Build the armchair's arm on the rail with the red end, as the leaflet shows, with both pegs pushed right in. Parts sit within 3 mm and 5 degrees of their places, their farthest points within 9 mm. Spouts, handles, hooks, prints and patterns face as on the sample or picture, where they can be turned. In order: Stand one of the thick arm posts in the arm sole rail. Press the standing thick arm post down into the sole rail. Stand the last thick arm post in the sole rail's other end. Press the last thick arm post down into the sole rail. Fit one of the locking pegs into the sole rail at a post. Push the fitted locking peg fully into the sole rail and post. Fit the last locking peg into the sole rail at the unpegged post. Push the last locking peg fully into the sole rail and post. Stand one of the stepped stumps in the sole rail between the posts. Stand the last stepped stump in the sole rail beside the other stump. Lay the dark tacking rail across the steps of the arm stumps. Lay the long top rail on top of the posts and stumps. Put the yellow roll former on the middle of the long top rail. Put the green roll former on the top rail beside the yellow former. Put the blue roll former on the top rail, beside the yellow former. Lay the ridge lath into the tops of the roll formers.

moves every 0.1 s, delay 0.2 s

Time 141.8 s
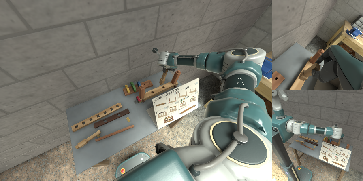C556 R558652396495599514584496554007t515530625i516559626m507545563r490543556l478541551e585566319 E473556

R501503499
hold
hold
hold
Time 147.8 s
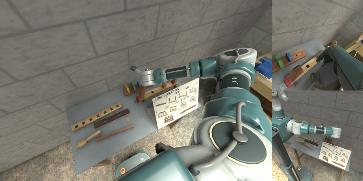C556 R515649361487598512553496585022t515521624i515572625m506543574r490541566l479539560e581567322 E473556

R456500466500485502500e481508510
R457500466500486502500e477508511
R456500467500486502500e475509511
R456502466500486502500e473511510
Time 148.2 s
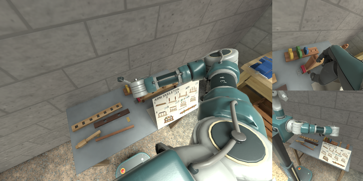C556 R496649346482598509533497594022t515521624i515572625m506543574r490541566l479539560e572572326 E473556

R457503466500486502500e471511509
R457504467500486502500e469513507
R456506467500485502500e467514506
R456508467500485502500e466515504
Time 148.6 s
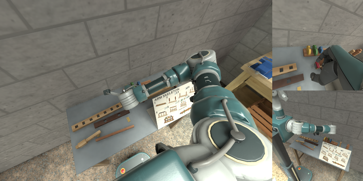C556 R478650331478598504512498599022t515521624i515572625m506543574r490541566l479539560e558577330 E473556

R457510467500486502500e465515502
R458513468499486502500e465514500
R459517468499486502500e466515498
R460521470499486502500e467516495
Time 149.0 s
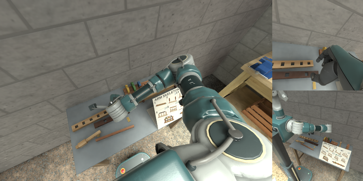C556 R457656315475597498487499599022t515521624i515572625m506543574r490541566l479539560e542584331 E473556

R462525471500485502500e469517492
R464530473500485502500e471517490
R467535476499486502500e474517489
R472541479499486501500e479519487
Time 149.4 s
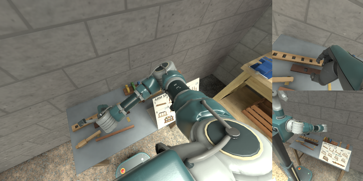C556 R443666304474596492468499595022t515521624i515572625m506543574r490541566l479539560e528591327 E473556

R478545483499486501500e483520486
R484547488499487502500e488518486
R489546493499487502500e492517487
R494540496499489501500e495515488
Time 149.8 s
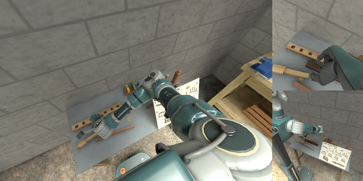C556 R433685297474595485449500586022t515521624i515572625m506543574r490541566l479539560e520600321 E473556

R498532498499492501500e497512490
R500518500500496501500
hold
R500500499500500500500
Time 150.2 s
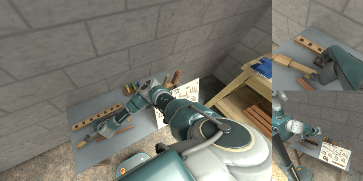C556 R432699295475595480439500579022t515521624i515572625m506543574r490541566l479539560e518605317 E473556

hold
R500501500
R500509500500500499500
R500519500e500513489
R501524499501499499500e503519484
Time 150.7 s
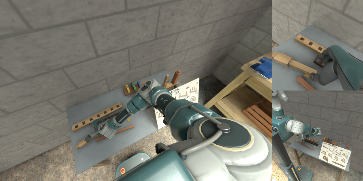C556 R432700296476595480439501579022t515521624i515572625m506543574r490541566l479539560e518606316 E473556

R501524499
R501521499
R500516500
R500508499
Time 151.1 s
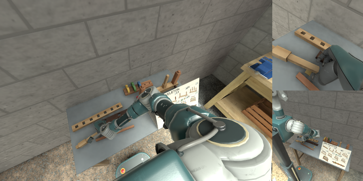C556 R432711296477595480438501578022t515521624i515572625m506543574r490541566l479539560e518613310 E473556

hold
hold
R500500499
Rt500503500i500497500
Rt500505500i500495500
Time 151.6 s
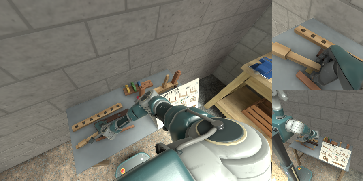C556 R432713296476595481438501579022t515521624i515572625m506543574r490541566l479539560e518614308 E473556

Ri500495500
Rt500504500i500495500
Rt500504500i500495500
Rt500504500i500495500
Rt499504500i500494500
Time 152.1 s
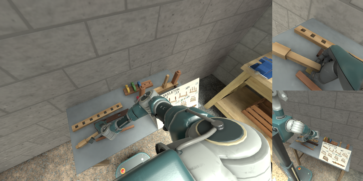C556 R432713296476595480438501579014t515526624i515567626m506543574r490541566l479539560e518614308 E473556

Rt499504500i500494500
Rt500504500i501494500
Rt501502499i501496499
R499498499t501504499i501495498m500500497r500500498l500500498
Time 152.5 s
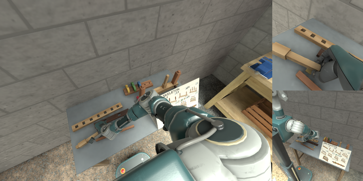C556 R432713296476595481438501579008t515530625i515561626m506543574r490541566l479539560e518614308 E473556

R498491498i500496498r500500497
R497482497t500507499i500495499m500500497l500500497
R495475495m500500497r500500497e498487513
R493472494e496485514
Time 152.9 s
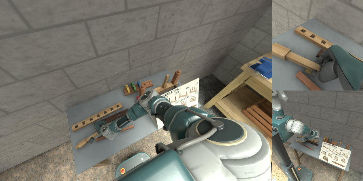C556 R431709295476595481438501579007t515530625i515561626m506544572r490540563l479539557e519613310 E473556

R492472493i501494498m500500497r500501498l500501498e496487511
R490473492e495489508
R488474490e492490506
R487475489e490490505
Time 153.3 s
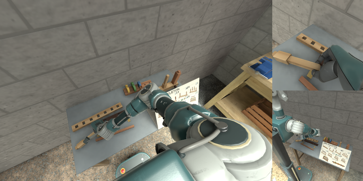C556 R429698293476595481438501579007t515530625i515561626m506544569r490541561l478540555e517607315 E473556

R485476488e488491503
R484478487e486493501
R483480485e485495499
R481481485e483495497
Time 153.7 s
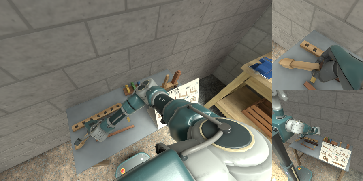C556 R423688289476595481438501579007t515530625i515561626m506544568r490541561l478540555e512603316 E473556

R480482484e481495496
R480484483
R480485483
R480485485
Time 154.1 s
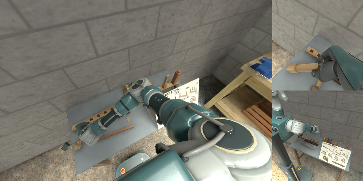C556 R415680282477595481438501578007t515530625i515561626m506544568r490541561l478540555e504601314 E473556

R484480488e484492497
R489475491e488488502
R494475494e493489504
R497479495e496491504
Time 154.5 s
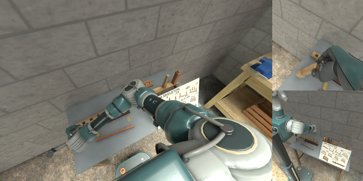C556 R408672277477595481438500579007t515530625i515561626m506544568r490541561l478540555e498598313 E473556

R499487497
R499495498
hold
hold
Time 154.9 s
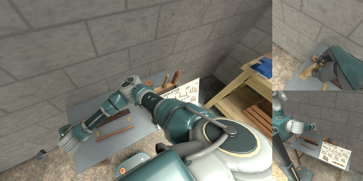C556 R406664275477595481438501578007t515530625i516561626m506544568r490541561l478540555e497596314 E473556

hold
hold
R501500500
hold
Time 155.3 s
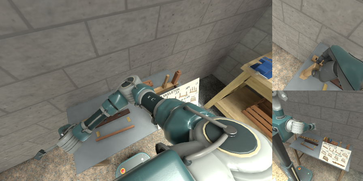C556 R406664275477595481438501578007t515530625i516561626m506544568r490541561l478540555e497596314 E473556

hold
R500500499
hold
hold
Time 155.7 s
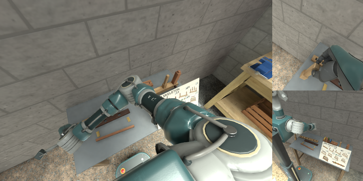C556 R406664276477595481438501578007t515530625i516561626m506544568r490541561l478540555e497596314 E473556

R516499503500505500500t501511497i501491497
R531498508500509499500t502516495i503485495m500500499r500500499l501500499e521503510
R539498511500511499500t502519494i503482494m500500497r500501497l500501498e525503511
R540498512501512499500e527503510
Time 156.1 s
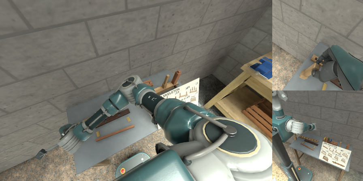C556 R413664278476595482443501582006t515531625i516560626m506544568r490541561l478540555e502597316 E473556

R544498514501513499500m500500497r500501497l500501498e531504510
R549498516501515499500m500501497l500500498e534503510
R551498518501515499500e537502509
R551497518501515498500e538500508
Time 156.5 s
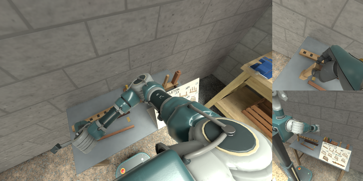C556 R432663285474596488461501592006t515531625i516560626m507544564r490542557l478542552e515598321 E473556

R550497519500516498500e538499507
R549497520500516498500t502519494r499501499e539497506
R548497521501515498500e540495505
R548496522501515498500e541493503
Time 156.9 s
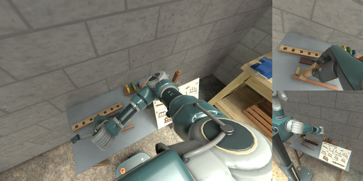C556 R451662293474596494481501598006t515531625i516560626m507545563r490542557l478541551e531598324 E473556

R548496523500516498500e542490502
R547496525500516499500e543488500
R546496526501515499500e542485499
R544495528500515498500e541483498
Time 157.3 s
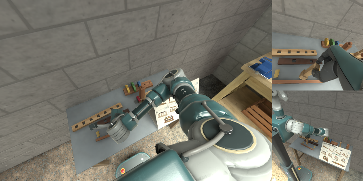C556 R472660304476597500504501600006t515531625i515560626m507545563r489543556l478541551e550594325 E473556

R543494530500515498500e540481496
R542493531500516498500e539480494
R541493533500516498500e536478493
R538493535500515499500e533476493
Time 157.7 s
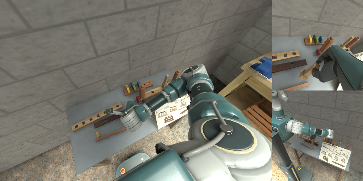C556 R493658320479598506530500595006t515531625i515560626m507545563r489543556l478541551e567586324 E473556

R536492538500515499500
R534491540500515498500
R531491542500515498500
R528491543500516498500
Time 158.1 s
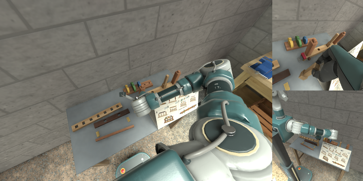C556 R508655335482598510549500587006t515531625i515560626m507545563r489543556l478541551e579577321 E473556

R527491544499516498500e508486499
R526492544499515499500e505487500
R526494545500515499500e502491501
R527496545500515499500
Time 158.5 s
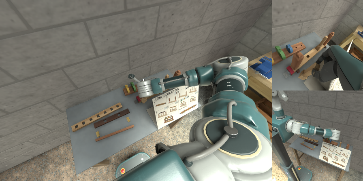C556 R520652355487598512568499573006t515531625i515560626m507545563r489543556l478541551e583571320 E473556

R526501544499515499500
R524506540499515499500
R517513529500512499500
R510517516500509499500
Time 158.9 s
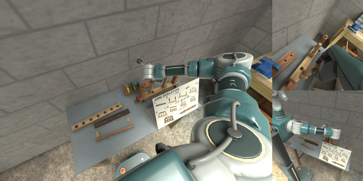C556 R531652375492599513583499556006t515531625i515560626m507545563r489543556l478541551e581571321 E473556

R504511506
R501503500
hold
hold
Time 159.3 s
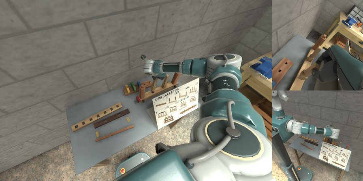C556 R535657382494599514588499547006t515531625i515560626m507545563r489543556l478541551e578574322 E473556

hold
hold
R499499499
hold
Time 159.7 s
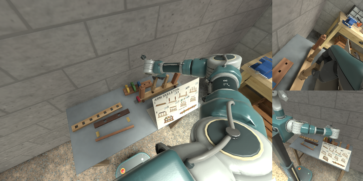C556 R535657382494599514588499547006t515531625i515560626m507545563r489543556l478541551e578574323 E473556

R498498499
hold
hold
hold
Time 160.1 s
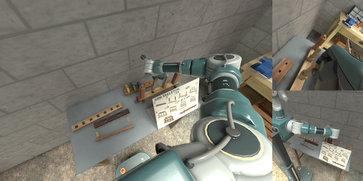C556 R535657382494599514588499547006t515531625i515560626m507545563r489543556l478541551e577574323 E473556

R500502495501501499500
R501504492
R501506493501500499500
R501507496
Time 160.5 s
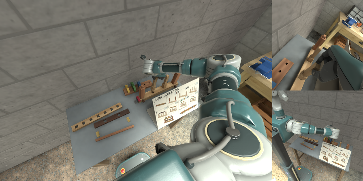C556 R535658381495599515589498546006t515531625i515560626m507545563r489543556l478541551e577574322 E473556

R500508498e496501502
R499507498
R499506499
R500506498
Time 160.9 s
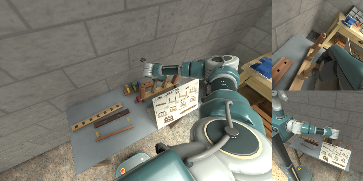C556 R535662381496599515589497546006t515531625i515560626m507545563r489543556l478541551e576575323 E473556

R500503498
hold
hold
R498504502498500499500t503522492i504479492
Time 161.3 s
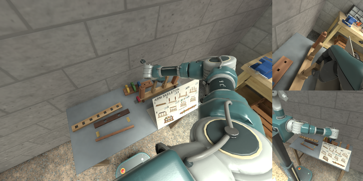C556 R536663380496599515589497546006t515531625i515560626m507545563r489543556l478541551e576576323 E473556

R496508505496500498500t504530487i506471486
R496510503t504531486i506470485
R499510500499500499500t504531487i505469485
R500507498
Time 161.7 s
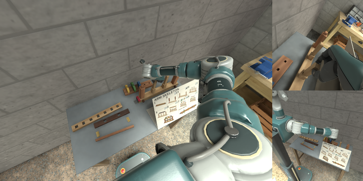C556 R535666382497599512589497546005t516532624i516560626m507545563r489543556l478541551e572578324 E473556

hold
R500501498
hold
Rt503525491i505476490
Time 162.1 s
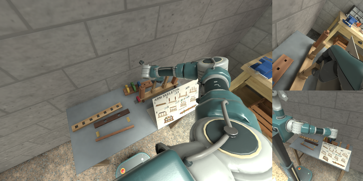C556 R535668382498599512589496546006t516532624i515560626m507545563r489543556l478541551e572579325 E473556

Rt501509498i501492498
Rt500499500i500501500
Rt500499500i500501500
Rt500498500i500501500
Rt500498500i500501500
Rt500495499i499506499m500500502r500499501l500499501
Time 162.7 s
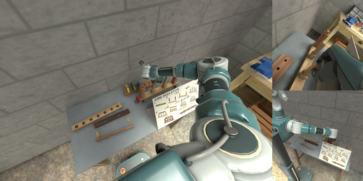C556 R535668382498599512589497546009t515529625i515562626m507545563r489543556l478541551e572579324 E473556

Rt500492500i500511499m500500504r500500503l501499504
Rt500494500i500508499m500499504r500498506l501499503
Rt500497500i500504500m500499507r500499503l501499506
R500498499m500499507r501497504
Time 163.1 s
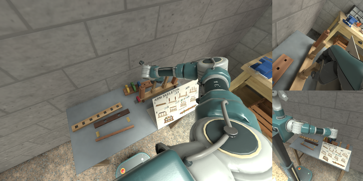C556 R535668382498599512589496546020t515522624i515571625m507544567r490542560l478540554e572579324 E473556

R500489499r501498504l500499504
R499478499i500499500l500500502
R499474498m500500502r500500502
R499477498r499501502
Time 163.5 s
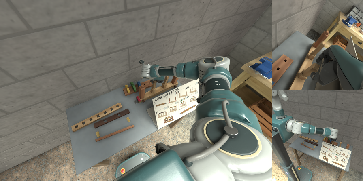C556 R535662382498599512589496546020t515523624i515571625m507543573r491539564l478539559e573577324 E473556

R500486499
hold
hold
hold
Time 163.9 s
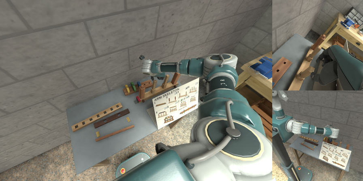C556 R535658382498599511589496546019t515523624i515571625m507543574r490540566l478539559e575574324 E473556

hold
Re502506497
Re503515493
Re504521490
Re503521490
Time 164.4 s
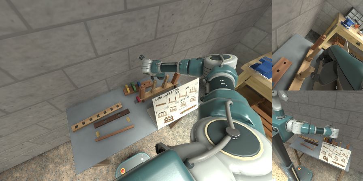C556 R534657382498599512589497546019t515523624i515571625m507543574r490540566l478539559e576577322 E473556

Re502521490
R500499498e501522489
Re500522488
Re498522488
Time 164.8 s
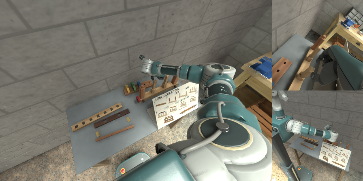C556 R534657382498599511588497547019t515523624i515571625m507543574r490540566l478539559e577586318 E473556

Re496523488
R500500498e495524487
R500500498e494525487
R500500498e492525486
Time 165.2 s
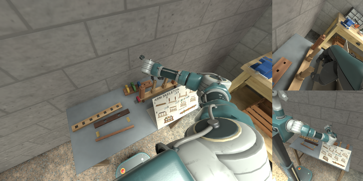C556 R534657382498599512588497547019t515523624i515571625m507543574r490540566l478539559e576597312 E473556

R500500498500501500500e489525486
Re487525485
Re485525485
Re483524485
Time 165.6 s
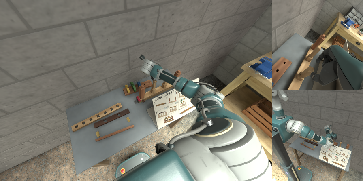C556 R535657382498599511589497546019t515523624i515571625m507543574r490540566l478539559e572607306 E473556

R500500498e481523484
Re479522485
R500500498e484515489
Re492506496
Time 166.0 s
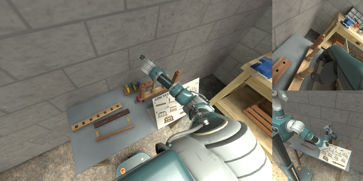C556 R535657382497599512589497546019t515523624i515571625m507543574r490540566l478539559e564618299 E473556

hold
hold
Ri500501500
Rt500493502i501509502m499501507
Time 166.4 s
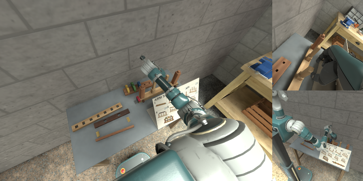C556 R535658382498599512589497546019t515523624i515571625m507543574r490540566l478539559e562619297 E473556

Rt499481502i501520502m498511531
Rt500473500i504528500m497534547
Rt500472497i507524497m500553541
Ri506516497m501549521
Ri505507498m502533504
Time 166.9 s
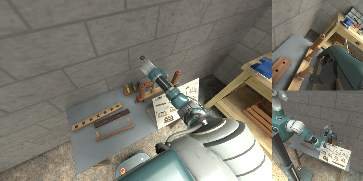C556 R535658382498599512589496546062t515502626i517595627m504561614r490540566l478539559e562619298 E473556

Rm501516500
hold
hold
hold
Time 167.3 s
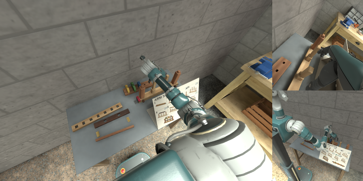C556 R535658382498599512589496546096t515488623i524606624m506605625r490540566l478539559e562619298 E473556

R490488498499496500500t500510501i500495501m500495500
R479478497499491500500i500490501m500489500
R464479497499487500500t500509501m500488500
R452486496499485499500t500505500i500495500m500495500
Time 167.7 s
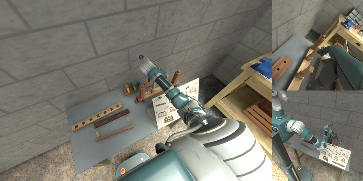C556 R530653382497599511585497552091t515495624i524600625m506601625r490540566l478539559e562619299 E473556

R445491495499485499500i500499500
R444495495499485500500t500508501i500497501m500498500r500500499l501500500
R445498494499484500500t500501500i500498500r501500500e477500509
R446499492499484500500i500498500e478499508
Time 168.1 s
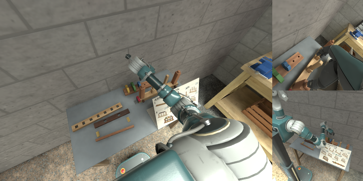C556 R508649380496600508572497570080t515501624i524595626m506596625r490540566l478539559e552619302 E473556

R447499487499484500500e477500505
R448499482499484500500e478502502
R451499475500484499500r499500500e481504499
R454499469500484499500e483504496
